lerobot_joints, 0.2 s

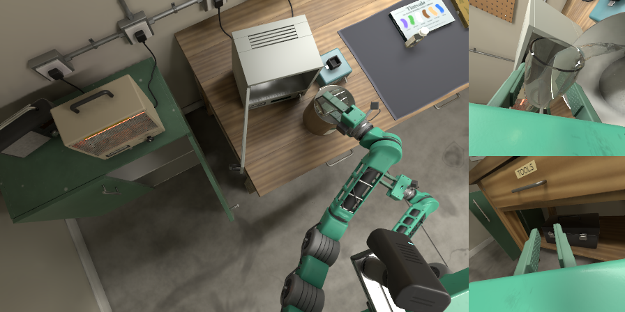R joints 68 -22 32 70 131 -129 126, 336 -438 223, 81 59 -5, 59 -81 0, 26. L joints -48 57 8 55 88 94 -56, 651 -168 610, 91 30 -28, -21 -24 -95, 67. Torso joints 266. Base. Camera 434 240 1435, 17 -7 -98, -34 -94 0
{"right_j1.pos": 67.7, "right_j2.pos": -21.8, "right_j3.pos": 32.5, "right_j4.pos": 69.6, "right_j5.pos": 131.2, "right_j6.pos": -129.1, "right_j7.pos": 125.7, "right_grip.pos": 25, "left_j1.pos": -47.8, "left_j2.pos": 57.3, "left_j3.pos": 8.5, "left_j4.pos": 54.8, "left_j5.pos": 88.2, "left_j6.pos": 94.3, "left_j7.pos": -55.8, "left_grip.pos": 65, "t1.pos": 265.7, "forward.pos": 0.0, "left.pos": 0.0, "turn_left.pos": 0.0}

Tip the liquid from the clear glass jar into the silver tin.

{"right_j1.pos": 67.7, "right_j2.pos": -21.8, "right_j3.pos": 32.5, "right_j4.pos": 69.6, "right_j5.pos": 131.2, "right_j6.pos": -129.1, "right_j7.pos": 125.7, "right_grip.pos": 25, "left_j1.pos": -47.9, "left_j2.pos": 58.3, "left_j3.pos": 8.7, "left_j4.pos": 53.0, "left_j5.pos": 87.8, "left_j6.pos": 94.4, "left_j7.pos": -61.9, "left_grip.pos": 57, "t1.pos": 265.7, "forward.pos": 0.0, "left.pos": 0.1, "turn_left.pos": 0.0}
